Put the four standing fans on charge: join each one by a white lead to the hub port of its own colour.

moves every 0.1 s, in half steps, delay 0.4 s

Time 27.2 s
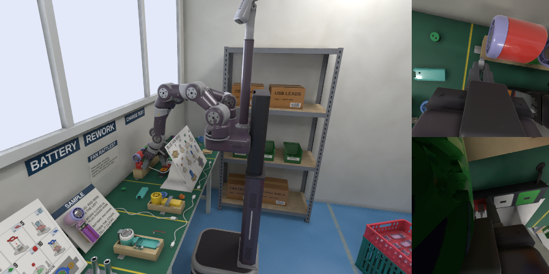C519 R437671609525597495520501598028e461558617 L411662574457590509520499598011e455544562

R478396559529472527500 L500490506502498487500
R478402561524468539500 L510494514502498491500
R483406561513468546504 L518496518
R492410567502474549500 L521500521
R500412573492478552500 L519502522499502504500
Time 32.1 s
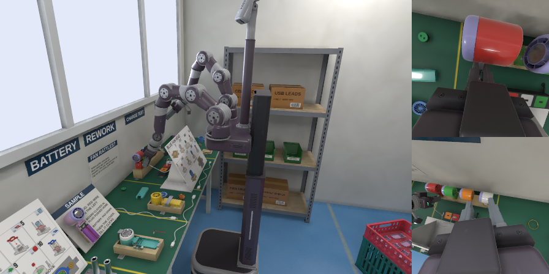C519 R433605658429570490485500599036e501503649 L410663582458591508520500598011e455546568

hold
L498500501
hold
hold
L498500501502500501500
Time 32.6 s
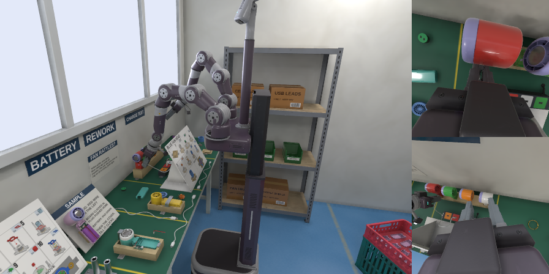C519 R432605658429570489485500599036e501503649 L410663582458591508520500598011e455545568

L500500500
L502500499
L503500497
L505500496
hold
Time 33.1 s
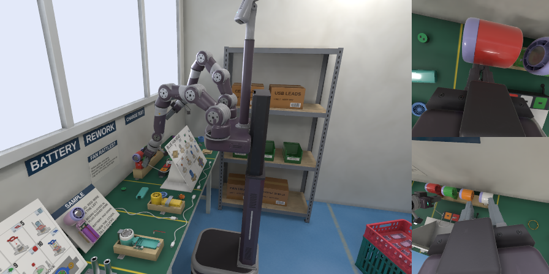C519 R432605658429570490485500599036e501503649 L410663582458590509520500598011e455546568

L506498498
hold
hold
L504498499500500500517
hold
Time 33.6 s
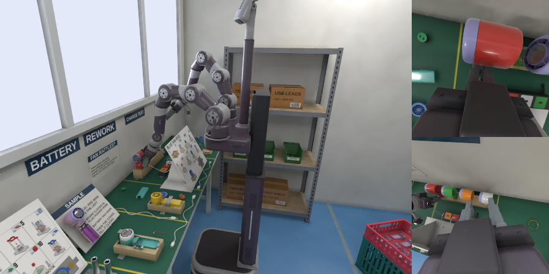C519 R432605658429570490485500599036e501503649 L410663582457590509520500598011e455546568

hold
hold
L501496498
L510478493
L519456486500498500500
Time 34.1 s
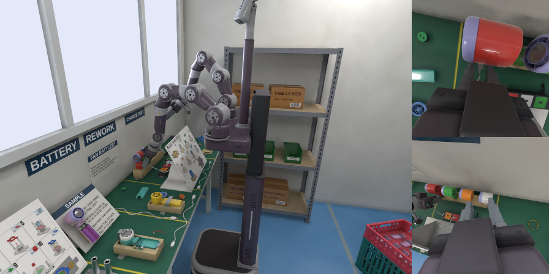C519 R432605658429570490485500599036e501503649 L411663582457590509520500598028e455546568

L518446468499482504500
L511446447500462508500
L498448428497448511500
L487450414493440510500
L482446403489440512500
